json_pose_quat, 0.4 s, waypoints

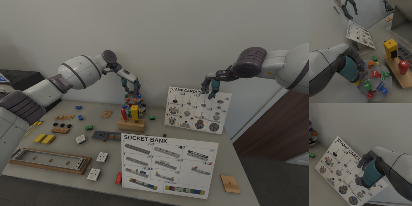R 686 -317 1089, -1 0 -100, 100 8 -1, 35, tips 21 30 153, 34 86 155, 9 86 155. L 811 167 1016, 1 1 -100, 0 100 1, 20, tips 22 -38 153, 34 -75 154, 9 -81 154. Base. Head 0 42. Camera 194 0 1457, 74 0 -67, 0 -100 0
{"right": {"position": [0.686, -0.317, 1.089], "rotation": [0.005, -0.677, -0.736, 0.003], "gripper": 0.035, "thumb": [0.021, 0.030, 0.153], "index": [0.034, 0.086, 0.155], "middle": [0.009, 0.086, 0.155]}, "left": {"position": [0.811, 0.167, 1.016], "rotation": [0.003, 0.002, 1.000, 0.004], "gripper": 0.020, "thumb": [0.022, -0.038, 0.153], "index": [0.034, -0.075, 0.154], "middle": [0.009, -0.081, 0.154]}, "base": [0.000, 0.000, 0.000], "head": [0.000, 0.734]}

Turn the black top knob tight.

{"right": {"position": [0.687, -0.317, 1.088], "rotation": [0.006, -0.677, -0.735, 0.004]}, "left": {"position": [0.814, 0.166, 1.015], "rotation": [0.003, 0.001, 1.000, 0.004], "gripper": 0.023, "thumb": [0.023, -0.036, 0.152], "index": [0.033, -0.078, 0.154], "middle": [0.009, -0.083, 0.153]}, "base": [0.000, 0.000, -0.001]}
